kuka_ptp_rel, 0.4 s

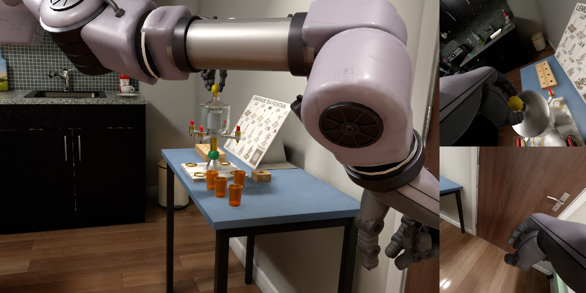R joints 37 58 37 80 -73 -45, 467 -707 236, 3 26 -96, 100 2 4, 19, tips 14 30 125, 22 64 125, 5 63 125, -11 40 66, -27 38 60. L joints 59 3 43 -37 -110 95, 630 403 331, 0 0 -100, 32 -95 0, 39, tips 15 -20 124, 23 -73 125, 5 -74 126, -11 -40 66, -27 -38 60. Torso joints 618. Base. Camera 160 -1033 440, 32 92 -21, 95 -32 3

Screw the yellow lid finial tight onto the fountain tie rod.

R: PTP_REL {A1 -0.07, A2 0.00, A3 0.08, A4 0.04, A5 0.02, A6 0.05}
L: PTP_REL {A1 -0.55, A2 0.05, A3 1.07, A4 -0.10, A5 -0.02, A6 -0.87}
L: GRIP(24.7)
L: SET_thumb({thumb_x 0.0, thumb_y -3.9, thumb_z 0.0})
L: SET_index({index_x -1.5, index_y 7.3, index_z 0.0})
L: SET_middle({middle_x 0.0, middle_y 8.2, middle_z 0.0})
